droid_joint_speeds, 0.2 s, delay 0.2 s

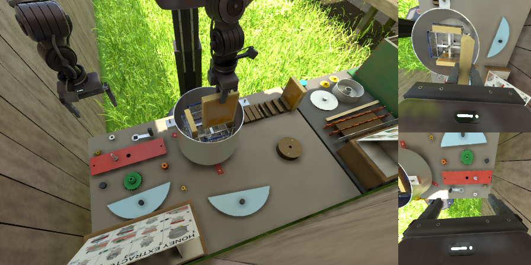R joints 119 59 -130 96 -74 12 111, 487 -368 429, 0 0 -100, 23 -97 0, 110. L joints 109 14 -115 86 -71 19 80, 518 49 439, 0 0 -100, 99 16 0, 23. Torso joints 918. Base. Camera 957 -88 945, -52 7 -85, 16 99 -1

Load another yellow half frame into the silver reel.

[0.00, 0.01, 0.00, -0.01, 0.00, 0.00, -0.01, 0.00, -0.09, -0.05, -0.11, -0.04, 0.14, -0.06, 0.03, 1.00, 0.000, 0.000, 0.000, 0.00]
